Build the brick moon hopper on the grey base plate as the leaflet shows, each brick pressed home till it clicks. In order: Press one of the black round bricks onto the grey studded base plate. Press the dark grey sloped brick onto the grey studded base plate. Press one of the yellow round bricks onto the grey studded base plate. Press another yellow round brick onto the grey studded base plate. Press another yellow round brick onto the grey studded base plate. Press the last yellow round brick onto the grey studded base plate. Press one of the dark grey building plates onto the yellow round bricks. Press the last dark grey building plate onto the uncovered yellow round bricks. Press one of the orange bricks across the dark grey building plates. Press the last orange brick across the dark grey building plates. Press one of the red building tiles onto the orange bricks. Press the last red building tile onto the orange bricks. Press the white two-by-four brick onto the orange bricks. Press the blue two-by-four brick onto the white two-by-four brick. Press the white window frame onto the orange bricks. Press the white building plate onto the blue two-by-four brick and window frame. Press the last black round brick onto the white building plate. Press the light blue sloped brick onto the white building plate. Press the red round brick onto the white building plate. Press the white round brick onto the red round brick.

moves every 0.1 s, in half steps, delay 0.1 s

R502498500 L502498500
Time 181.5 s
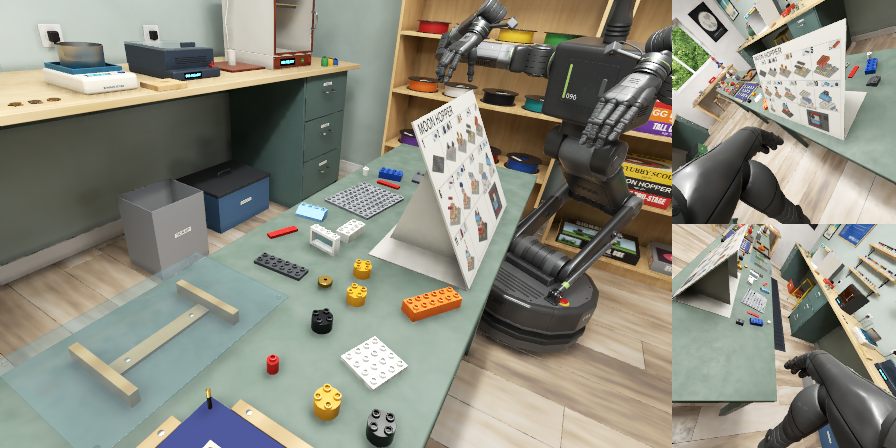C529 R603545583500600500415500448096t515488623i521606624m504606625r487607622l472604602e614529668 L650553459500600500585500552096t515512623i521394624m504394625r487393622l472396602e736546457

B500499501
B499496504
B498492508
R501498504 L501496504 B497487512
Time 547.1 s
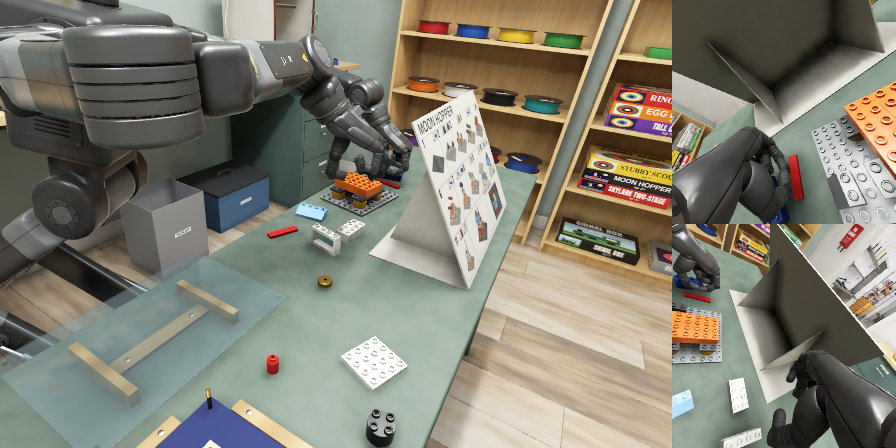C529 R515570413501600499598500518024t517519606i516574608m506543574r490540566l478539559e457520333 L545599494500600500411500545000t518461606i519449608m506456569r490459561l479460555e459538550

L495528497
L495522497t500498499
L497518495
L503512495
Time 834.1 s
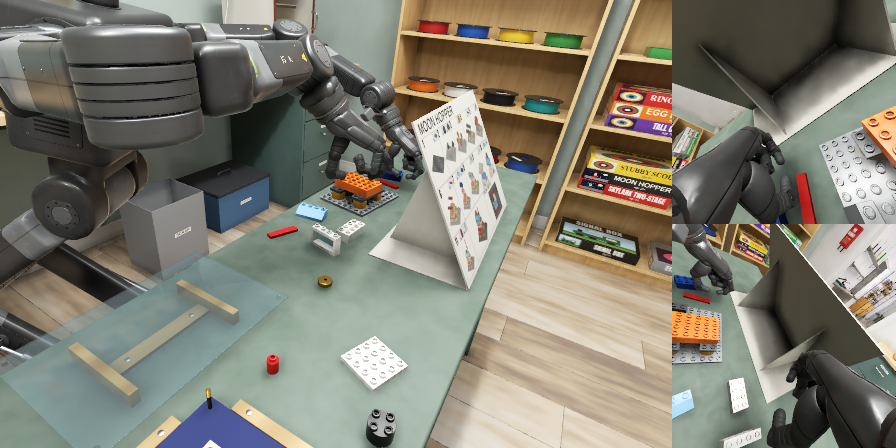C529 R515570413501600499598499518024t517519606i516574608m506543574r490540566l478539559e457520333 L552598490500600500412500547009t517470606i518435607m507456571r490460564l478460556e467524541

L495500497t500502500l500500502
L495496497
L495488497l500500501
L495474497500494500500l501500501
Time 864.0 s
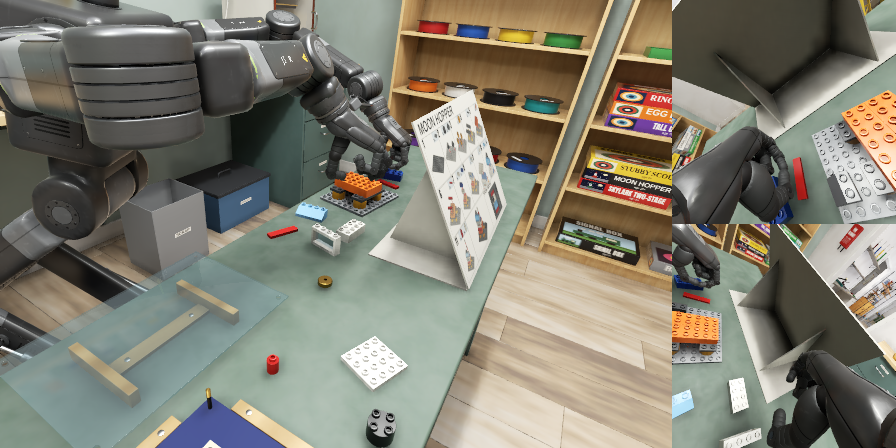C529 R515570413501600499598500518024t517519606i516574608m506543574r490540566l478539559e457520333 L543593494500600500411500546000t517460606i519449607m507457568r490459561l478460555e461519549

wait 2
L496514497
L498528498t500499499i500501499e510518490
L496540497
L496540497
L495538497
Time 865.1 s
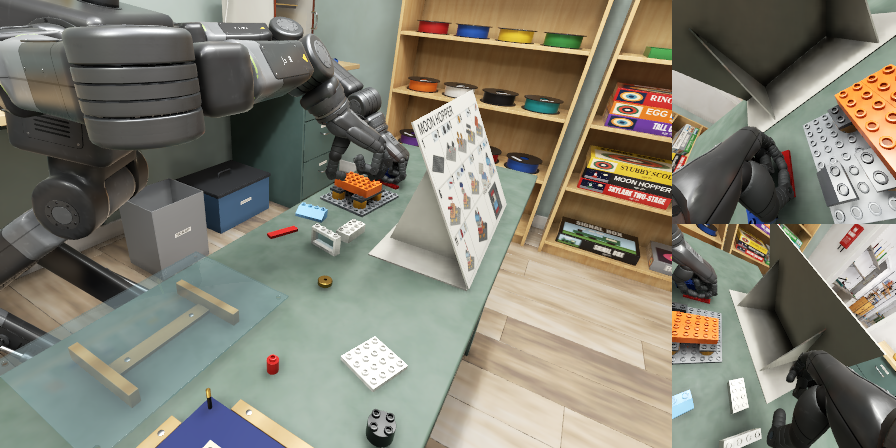C529 R515570413501600499598500518024t517519606i516574608m506543574r490540566l478539559e457520333 L544604494500600500411500546000t517461606i519449607m507457568r490459561l478460555e463524547

L508510489t501496499i501503500m500499499r500500499
L522510484m500499498r500499498l500500498
L533510480m500500498l500499498
L528510481i500502499m500500498r500499498
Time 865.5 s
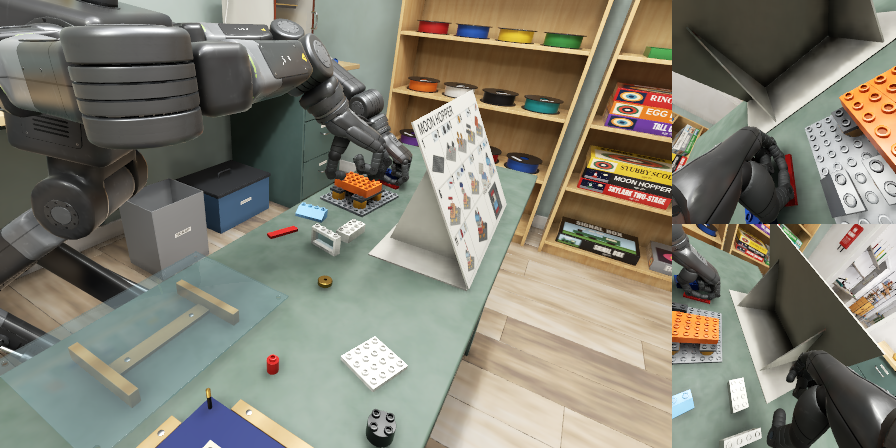C529 R515570413501600499598499518024t517519606i516574608m506543574r490540566l478539559e458520333 L547604493501600499411501546000t517461606i520451606m507456567r490459560l478460554e464525545

L519510485m500500498
Lr500500499l501500499
L497506495r500500499
L495496497i500503499e503504495
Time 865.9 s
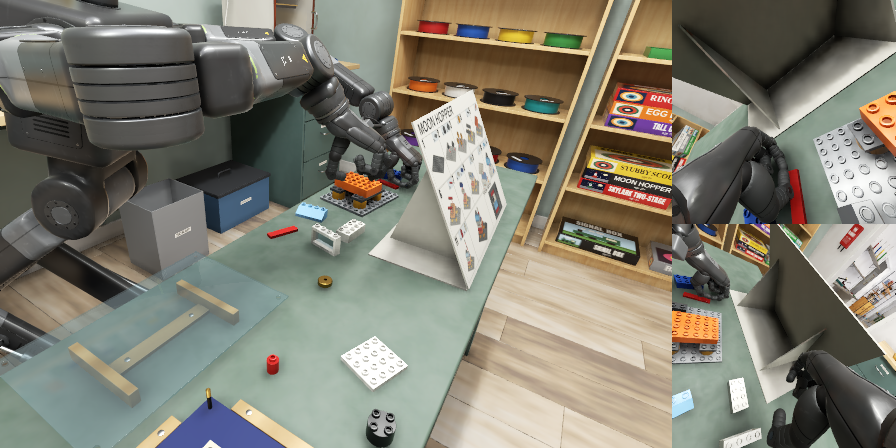C529 R515570413501600499598500518024t517519606i516574608m506543574r490540566l478539559e458520333 L552604490500600499411500546000t517461605i520450606m507456565r490458558l478459553e467527540

L495484497e503498495
L495466495t501500500i499498500m500500502r500500502l500500501e500492498
L495458497t500507501i498489501r500500504e498492502
L495470497t500512501i498484500m499501507r500501504l500501504
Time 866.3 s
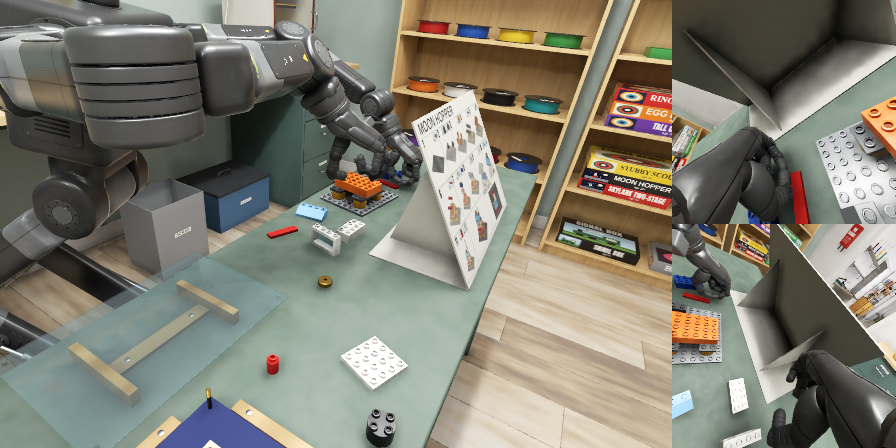C529 R515570413501600499598499518024t517519606i516574608m506543574r490540566l478539559e457520333 L552602490500600500411500546000t518460606i519449607m507456565r490458558l479459552e467525540

L495488497t499512500i498486500m499500505r500503504
Lm500499504r500502504
Lm500500502l500500502
Lt500501500m500500503r500500502
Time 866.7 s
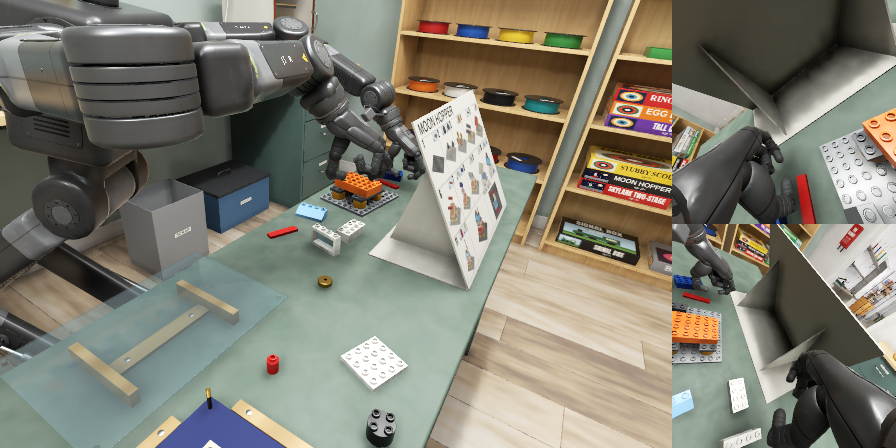C529 R515570413501600499598500518024t517519606i516574608m506543574r490540566l478539559e457520333 L552598490500600500411500546013t517473606i517433607m506456571r490460563l478460556e467523541

L494496499l500500502
L495490497r500499501
L496474497500496500500
L496456497500486500500
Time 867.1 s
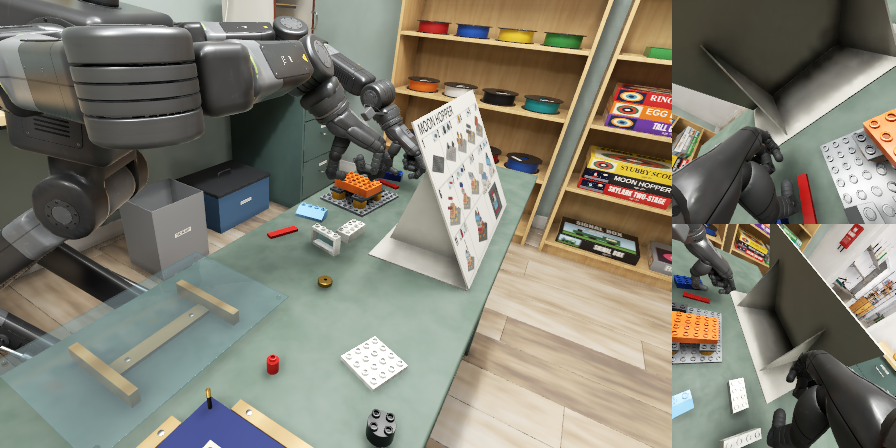C529 R515570413501600499598500518024t517519606i516574608m506543574r490540566l478539559e457520333 L552597490500600500411500546014t517474606i517432607m506456574r490460565l478460558e467523541

L495450497500472500500l501501501
L493462496502456500500
L495478495502444500500
L495490497500436500500
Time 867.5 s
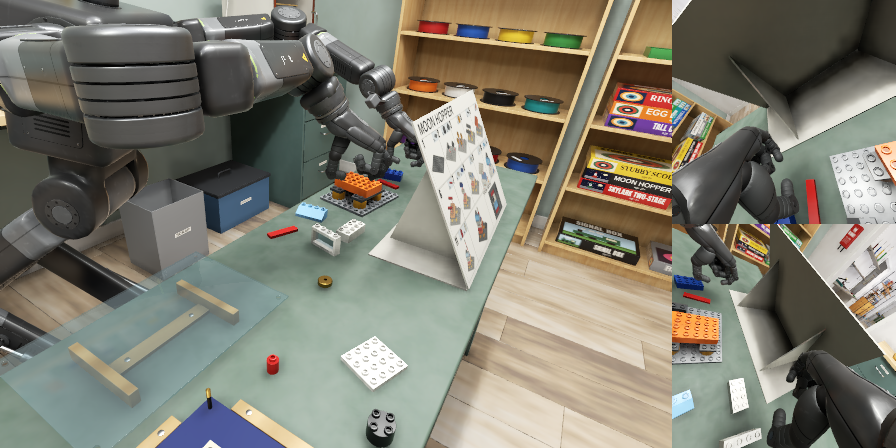C529 R515570413501600499598499518024t517519606i516574608m506543574r490540566l478539559e457520333 L552588490500600500405500530014t517474606i517432607m506456574r490459566l479461559e466515540

L495498497500434500500e518504471
L494502499500432500500
L495502497500432500500
L496500497500432500500e527500444
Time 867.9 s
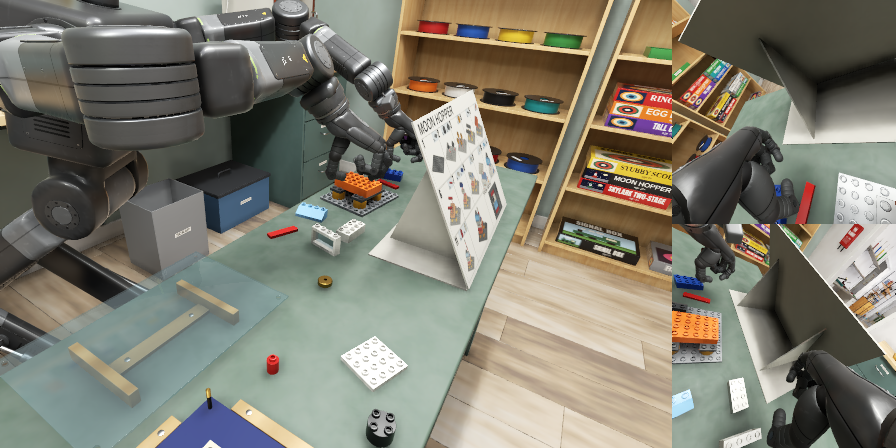C529 R515570413501600499598500517024t517519606i516574608m506543574r490540566l478539559e458520333 L551587490500600500401500485014t517474606i517432607m506456574r490459566l479461559e468513535

L495500497502434500500
L495500497502436500500
L495502497500444500500
L496504497500458500500
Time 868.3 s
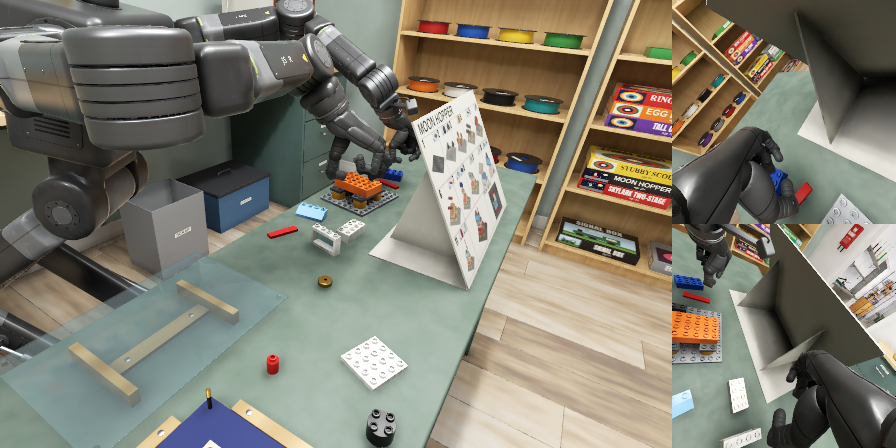C529 R515570413501600499598499518024t517519606i516574608m506543574r490540566l478539559e458520333 L551587490500600500418500443014t517474606i517432607m506456574r490459566l479461559e473512525

L496508497500474500500
L496516497
L496520499500496500500
L496518499
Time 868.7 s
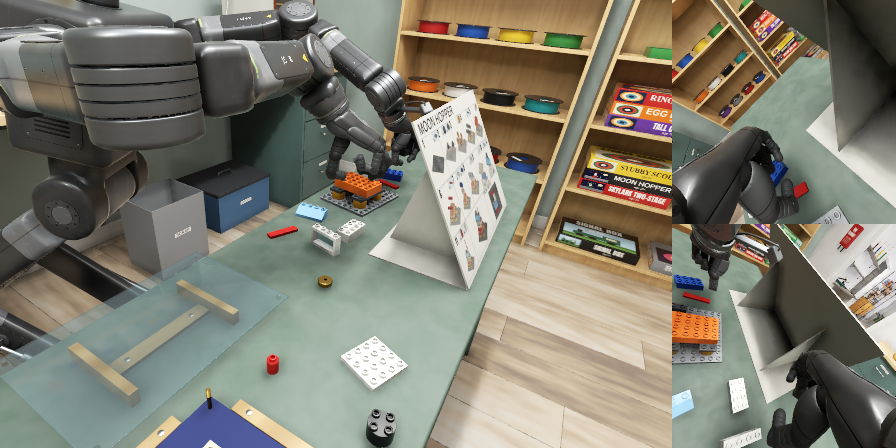C529 R515570413501600499598499518024t517519606i516574608m506543574r490540566l478539559e458520333 L551589490500600500432500427014t517474606i517432607m506456574r490459566l479461559e475514520

L496510499
L496504497
hold
hold
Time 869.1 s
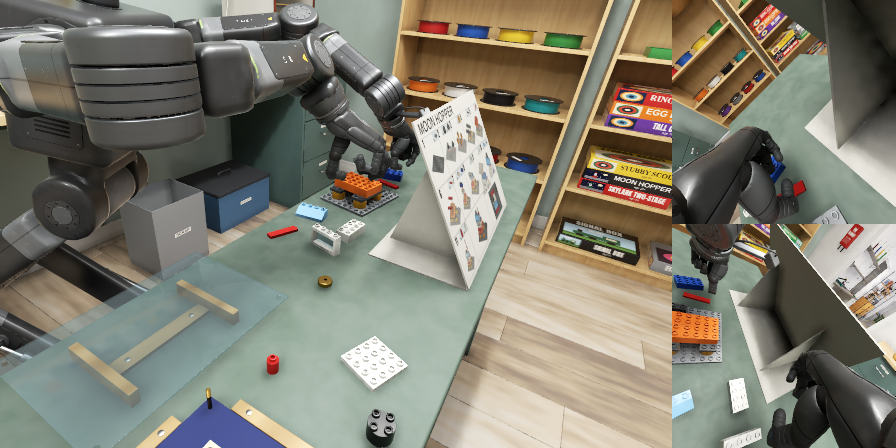C529 R515570413501600499598499518024t517519606i516574608m506543574r490540566l478539559e458520333 L551591490500600500432500426014t517474606i517432607m506456574r490459566l479461559e475515520

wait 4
L498492500t500495500i500505500
L496484499502502500500
L496464499500510500500e495484507
L492452498500520500500i500505500
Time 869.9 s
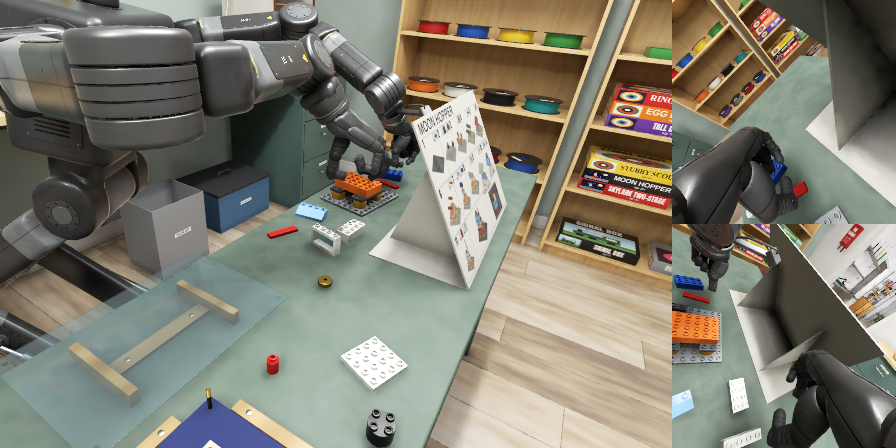C529 R515570413501600499598500518024t517519606i516574608m506543574r490540566l478539559e458520333 L551589490500600500431500427009t517470606i518436608m506456574r490459566l479461559e475514520

L489454502500536500500
L485472503500552500500t500499500i500505500
L487486506500562500500t500497500i500505500
L485494505500566500500i501505500e471506564
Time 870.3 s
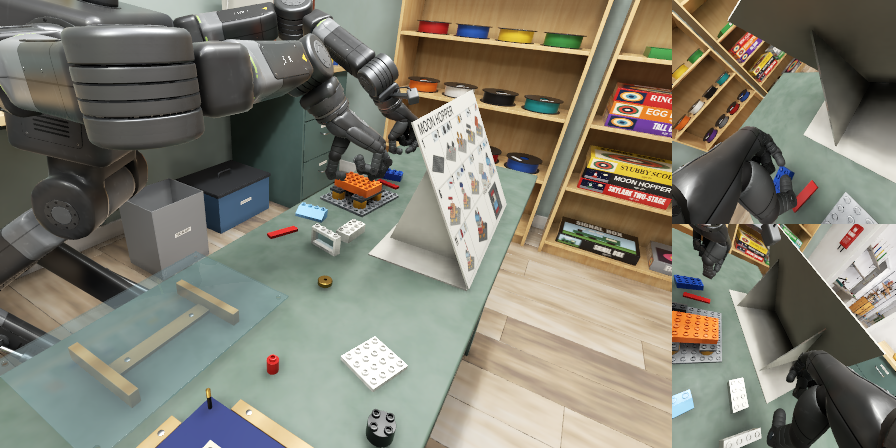C529 R515570413501600499598499518024t517519606i516574608m506543574r490540566l478539559e458520333 L549581491500600500414500449004t517468606i518441608m506456574r490459566l479461559e471509527

L485500505500568500500t501497500i501505500e470510561
L483500505500568500500t501497500i501505500e473514554
L483500505500566500500t500497500i500505500e474520550
L483498505498568500500t500497500e477524544
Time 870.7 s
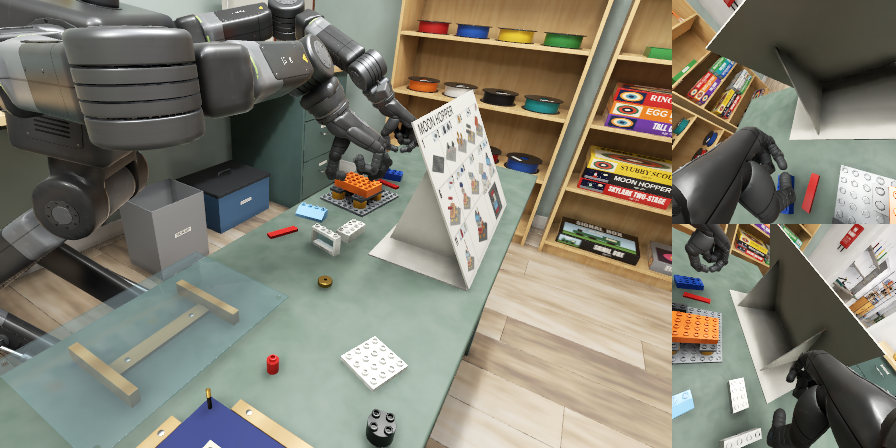C529 R515570413501600499598500518024t517519606i516574608m506543574r490540566l478539559e458520333 L547581492500600500400500493000t518464606i519447608m506456574r490459566l479461559e465509539

L483502505498566500500t500497500
L485504505500560498500t500496500
L487514504500548498500t500496500
L489528502500534500500t500498499i500501499
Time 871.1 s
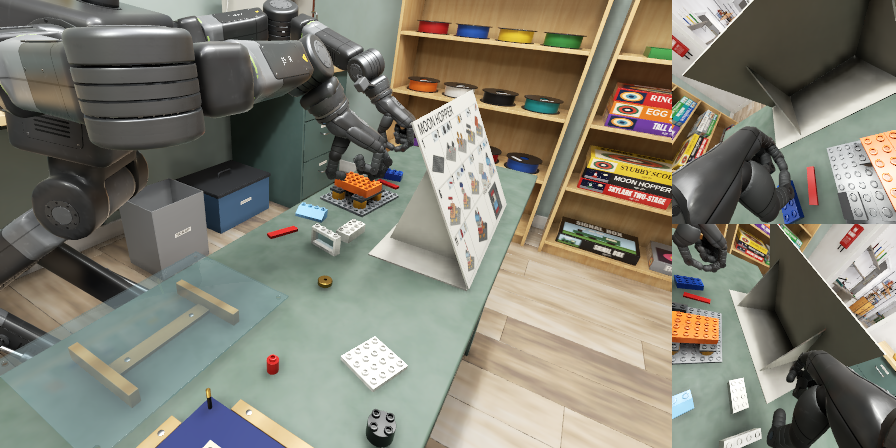C529 R515570413501600499598500518024t517519606i516574608m506543574r490540566l478539559e458520333 L544581494500600500407500536000t518461607i519448609m506456574r490459566l479461559e460512548

L492548498500518500500t500498498i501503498m500500499r500500499l500500499
L495558497500506500500m500500497r500500497l500500498
L495552497l500500497e512526490
L495532497m500500497r500500497e510520492
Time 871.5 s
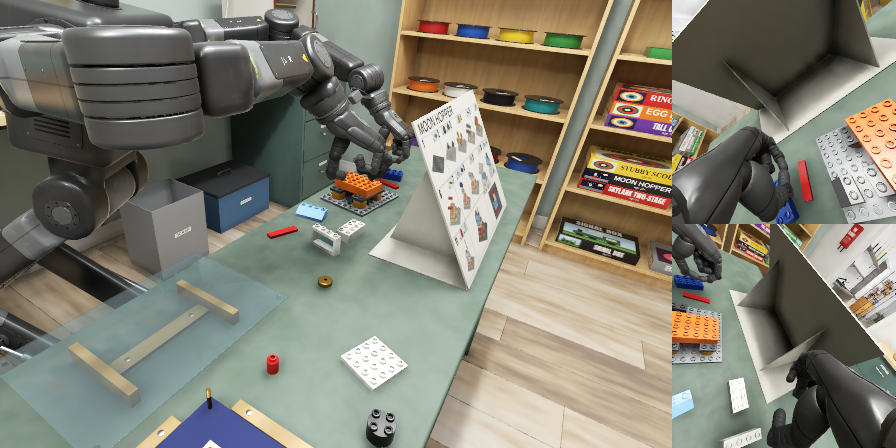C529 R515570413501600499598500518024t517519606i516574608m506543574r490540566l478539559e458520333 L544590494500600500411500547000t517460606i520449608m506456572r490460564l479461558e460519549

L496512497m500500497r500499498l500499498e507514493
Lr500499498
hold
hold
hold
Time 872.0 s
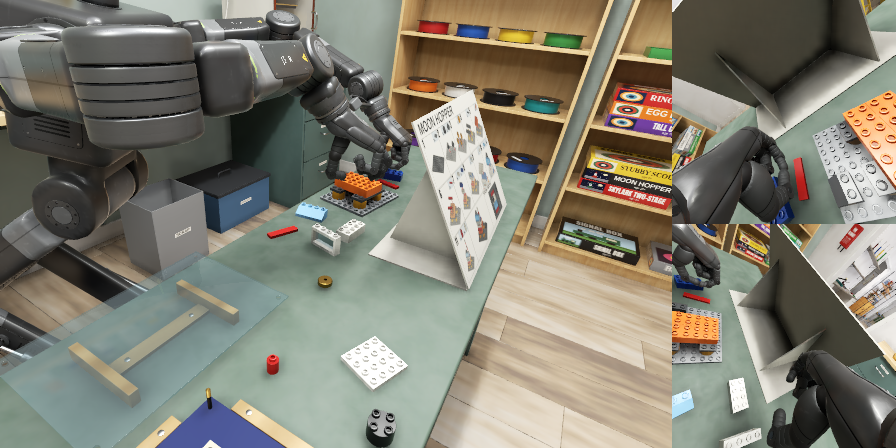C529 R515570413501600499598500518024t517519606i516574608m506543574r490540566l478539559e457520333 L544593494500600500411500546000t517460606i520449608m506456569r490459561l478460555e461520549

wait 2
L495516497
L495530497
L495542497
L495542497
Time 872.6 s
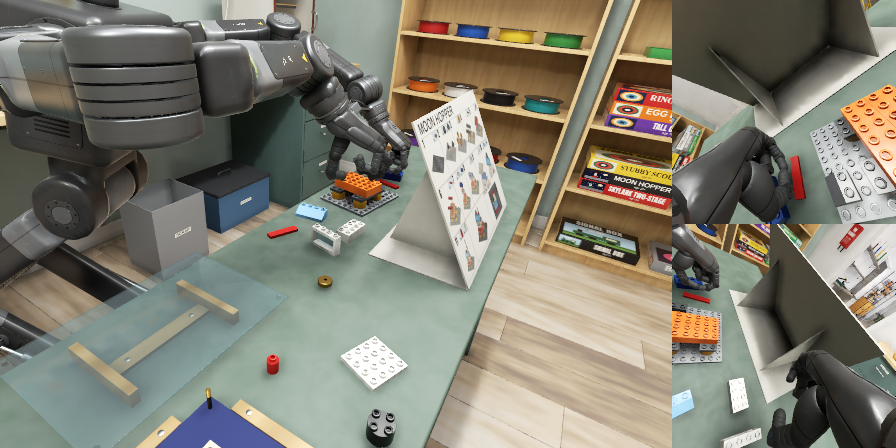C529 R515570413501600499598500518024t517519606i516574608m506543574r490540566l478539559e457520333 L544597494500600500411500546000t517460606i520449608m506456569r490459561l478460555e461521548

L495536497
L495530497
L495522497
L495518495
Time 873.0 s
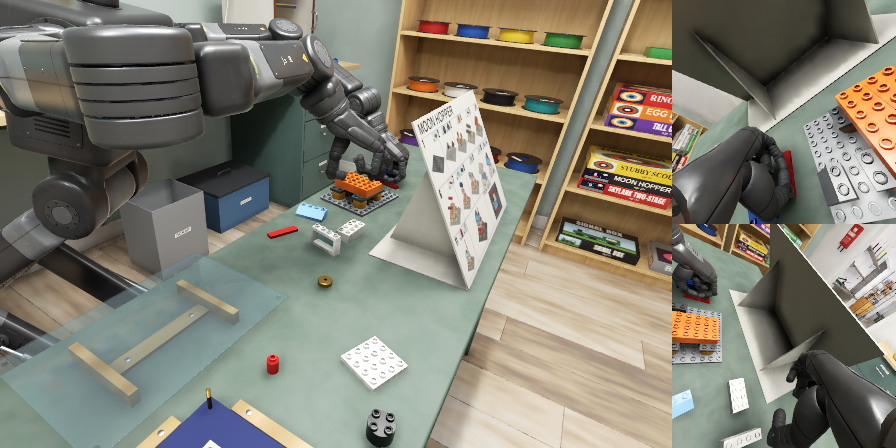C529 R515570413501600499598500518024t517519606i516574608m506543574r490540566l478539559e457520333 L544604494500600500411500546000t517460606i520449608m506456569r490459561l478460555e462525547

L501512494i500501499
L508512489i500502499
L522510484t501496499i500503499m500500498r500500498l500500498
L533510480m500500497l500499498e528522461
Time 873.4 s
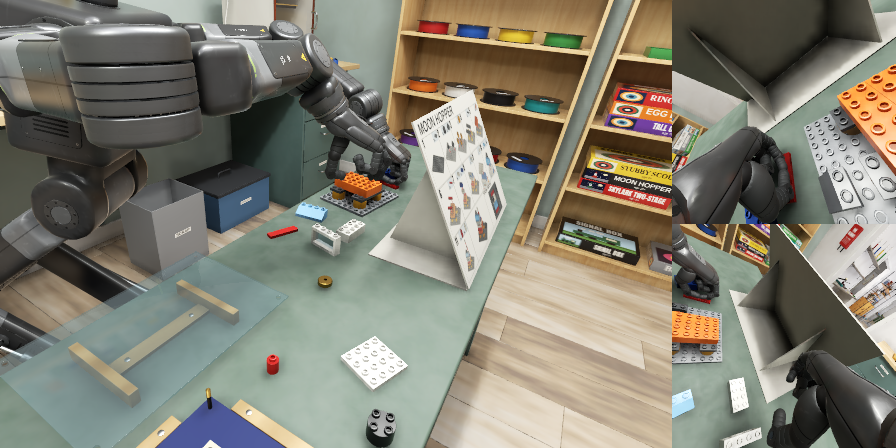C529 R515570413501600499598499518024t517519606i516574608m506543574r490540566l478539559e458520333 L546604493501600499411501546000t517461605i520450606m506456569r490459561l478460555e463526546

L530510481r500499497l500499498e526522462
L517510487m500499498e520520471
L504510493
L499508496l501500499
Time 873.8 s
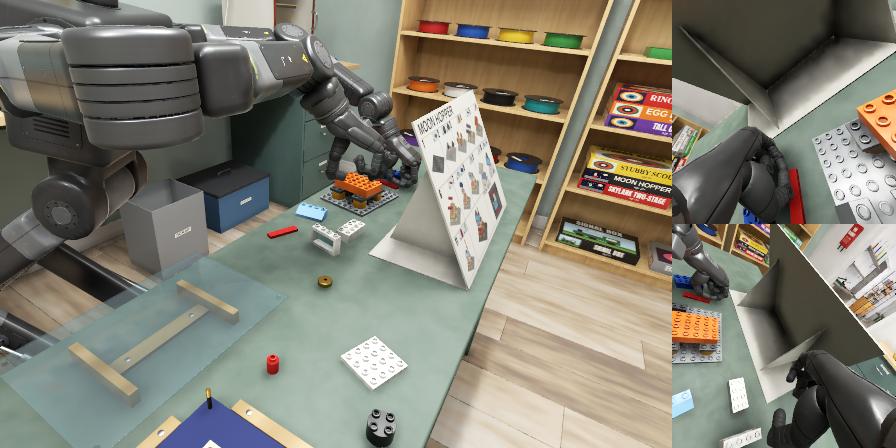C529 R515570413501600499598500518024t517519606i516574608m506543574r490540566l478539559e458520333 L552604490500600499411501546000t518461605i520450607m506455565r490458558l478459553e467527541

L495498497m500500499
L495486497i500502499
L495468497t501500500i500498500m500501502r500500501l501500501
L495456497t500507502i499489501m500503504r500501502l501501504
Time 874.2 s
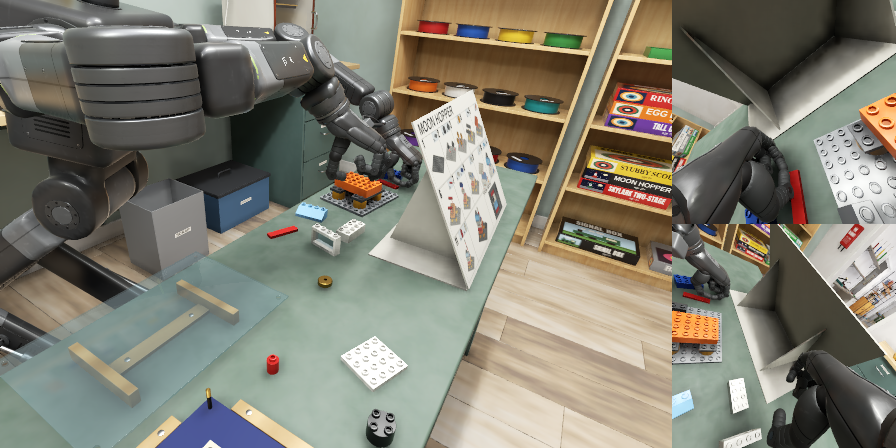C529 R515570413500600499598500518024t517519606i516574608m506543574r490540566l478539559e458520333 L552603490500600500411500546000t518461606i519450607m506455564r490458558l479459552e467527540

L495468497t500510499i498484501m500501508r500502506l500503505
Lt499512500i498486500m500500507r499501504l500501505
Lm500499505r499500504l500501504
Lr500500502l500500502
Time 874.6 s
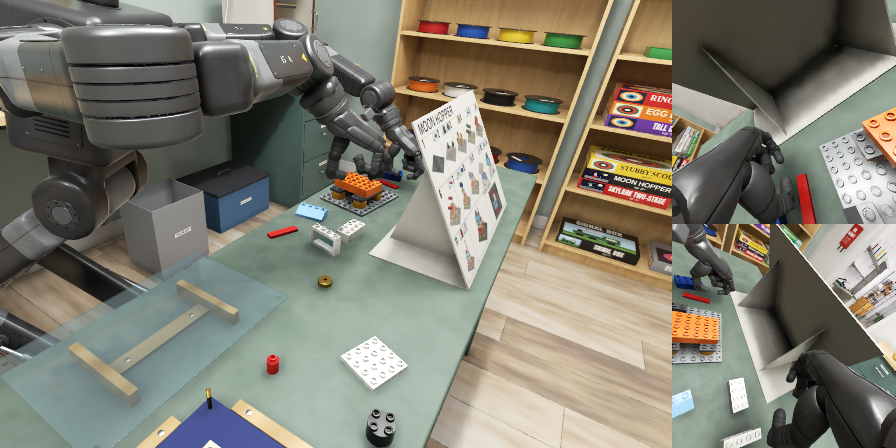C529 R515570413501600499598499518024t517519606i516574608m506543574r490540566l478539559e457520333 L552598490500600500411500546011t517471606i517434608m506457573r490459563l479461558e467524541

L495500497r500500502
L495496497r500500502
L495490497
L495474497500496500500
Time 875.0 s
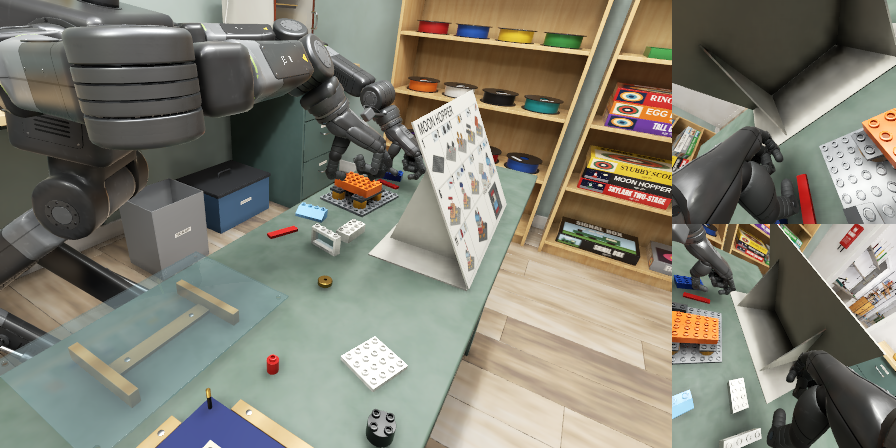C529 R515570413501600499598500518024t517519606i516574608m506543574r490540566l478539559e457520333 L552597490500600500411500546014t517474606i517432607m506457574r490459566l479461559e467524541

L495456497500488500500e501478496
L496450497500472500500
L495460497502456500500
L495476497502442500500
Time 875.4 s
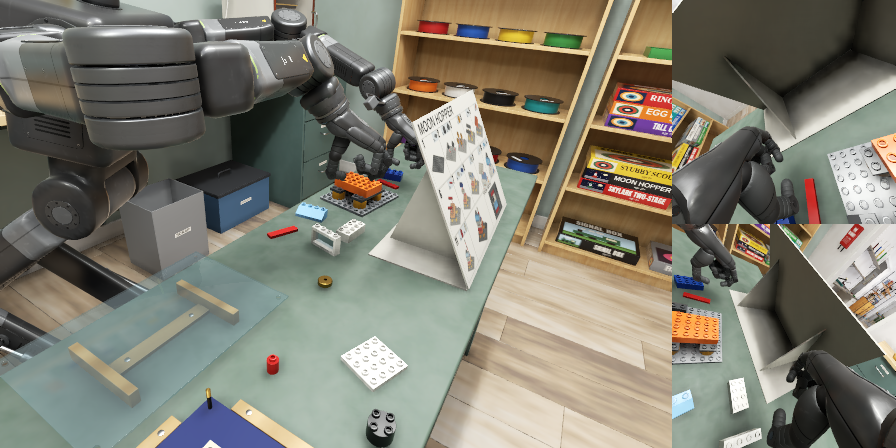C529 R515570413501600499598500518024t517519606i516574608m506543574r490540566l478539559e458520333 L552589490500600499406500535014t517474606i517432607m506457574r490459566l479461559e466518541

L495490497502436500500
L495500497500434500500
L495502497500432500500e521490455
L495500497500432500500
